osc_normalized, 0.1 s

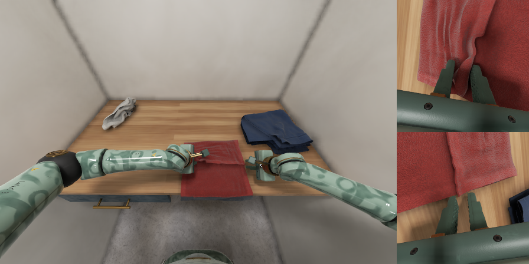R 465 -229 837, 53 26 -80, 83 0 55, 17. L 491 19 837, 51 -27 -81, -85 0 -53, 26. Base. Head 0 46. Camera 150 0 1369, 70 0 -72, 0 -100 0

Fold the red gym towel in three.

[0.000, -0.003, 0.003, 0.007, 0.003, -0.001, 0.42, 0.000, 0.001, 0.003, 0.000, 0.000, 0.000, 0.34, 0.000, 0.000, 0.000, 0.000, 0.000]
